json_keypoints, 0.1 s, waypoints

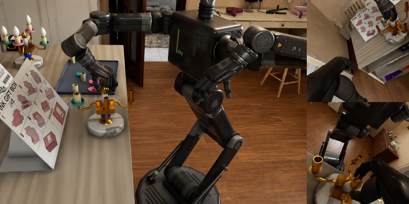R 426 -74 1049, 0 0 -100, -87 49 1, 32, tips 15 23 124, 24 70 125, 6 70 125, -10 41 66, -21 39 60. L 237 343 1183, 0 0 -100, -94 33 -1, 96, tips 15 12 123, 21 -106 124, 4 -106 125, -13 -107 122, -28 -104 102. Base. Camera 857 911 1652, -48 -70 -52, -84 54 5
{"right": {"points": [426.4, -75.0, 1169.4, 448.7, -87.3, 1049.2, 403.2, -61.5, 1049.5], "thumb": [14.9, 22.8, 124.5], "index": [24.1, 69.9, 124.9], "middle": [6.3, 70.3, 125.1], "ring": [-10.2, 40.6, 65.9], "little": [-21.1, 38.9, 59.8]}, "left": {"points": [236.6, 343.2, 1302.7, 182.6, 362.3, 1182.4, 291.9, 323.5, 1183.0], "thumb": [15.0, 12.0, 123.1], "index": [21.1, -105.6, 124.2], "middle": [4.0, -106.2, 125.3], "ring": [-12.6, -106.9, 121.5], "little": [-28.2, -104.4, 102.2]}, "base": [0.0, 0.0, 0.000]}

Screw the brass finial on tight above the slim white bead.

{"right": {"points": [425.8, -75.7, 1168.9, 447.8, -89.0, 1048.9, 402.7, -64.0, 1048.9], "thumb": [14.6, 22.8, 124.5], "index": [24.1, 69.5, 124.9], "middle": [6.3, 70.4, 125.1], "ring": [-10.3, 40.6, 65.2], "little": [-20.8, 39.0, 60.0]}, "left": {"points": [236.2, 341.8, 1303.1, 181.9, 360.8, 1182.9, 291.4, 322.4, 1183.3]}, "base": [-0.4, -0.6, 0.000]}
